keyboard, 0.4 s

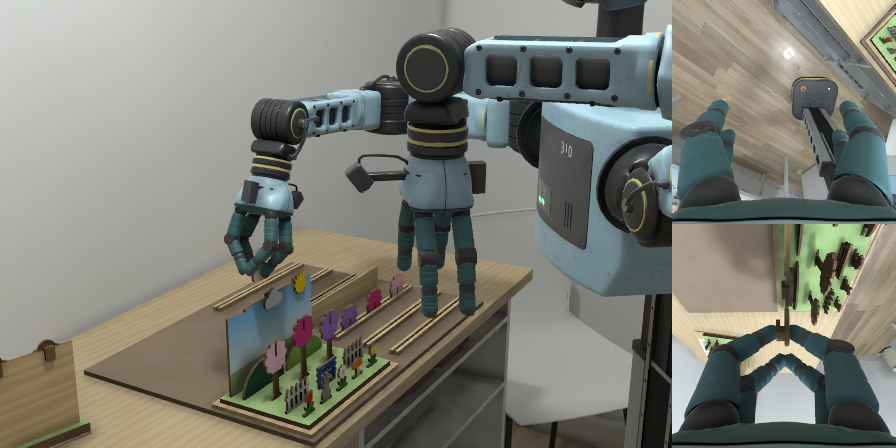R -126 472 1305, -19 93 -32, 86 -1 -52, 6, tips 19 -12 130, 19 10 130, -19 6 130, -19 -3 130. L 99 341 901, 0 100 0, -12 0 99, 112, tips 19 66 131, 19 -66 131, -19 -66 131, -19 66 131. Base. Camera 676, 0 30 95, 100 1 0

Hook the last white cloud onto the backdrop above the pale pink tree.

R> a13 f21 s28 x6 L> s1
